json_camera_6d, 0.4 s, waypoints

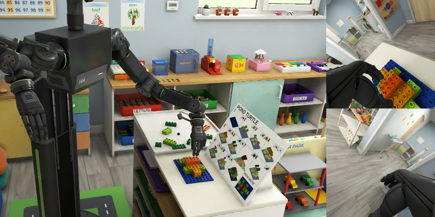R -363 63 1034, -5 91 40, 63 34 -70, 81, tips 13 -10 103, 18 89 104, 3 90 105, -11 90 102, -24 88 86. L 142 193 1641, -9 92 39, -14 -40 91, 46, tips 13 -10 105, 19 -68 105, 6 -69 105, -8 -34 55, -18 -33 50. Base. Camera 910, 5 -92 -40
{"right": {"position": [-0.363, 0.063, 1.034], "rotation": [0.777, -0.213, 0.592, 0.627, 0.344, -0.699], "gripper": 0.081, "thumb": [0.013, -0.010, 0.103], "index": [0.018, 0.089, 0.104], "middle": [0.003, 0.090, 0.105], "ring": [-0.011, 0.090, 0.102], "little": [-0.024, 0.088, 0.086]}, "left": {"position": [0.142, 0.193, 1.641], "rotation": [-0.987, -0.028, -0.160, -0.136, -0.398, 0.907], "gripper": 0.046, "thumb": [0.013, -0.010, 0.105], "index": [0.019, -0.068, 0.105], "middle": [0.006, -0.069, 0.105], "ring": [-0.008, -0.034, 0.055], "little": [-0.018, -0.033, 0.050]}, "base": [0.000, 0.000, 0.000]}

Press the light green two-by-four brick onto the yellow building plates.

{"right": {"position": [-0.363, 0.063, 1.034], "rotation": [0.777, -0.212, 0.592, 0.627, 0.345, -0.699], "gripper": 0.081, "thumb": [0.013, -0.010, 0.103], "index": [0.018, 0.089, 0.104], "middle": [0.003, 0.090, 0.105], "ring": [-0.011, 0.090, 0.102], "little": [-0.024, 0.088, 0.086]}, "left": {"position": [0.148, 0.150, 1.729], "rotation": [-0.922, -0.336, 0.190, 0.313, -0.363, 0.878], "gripper": 0.046, "thumb": [0.013, -0.010, 0.105], "index": [0.019, -0.068, 0.105], "middle": [0.006, -0.069, 0.105], "ring": [-0.008, -0.034, 0.055], "little": [-0.018, -0.033, 0.050]}, "base": [0.000, 0.000, 0.000]}
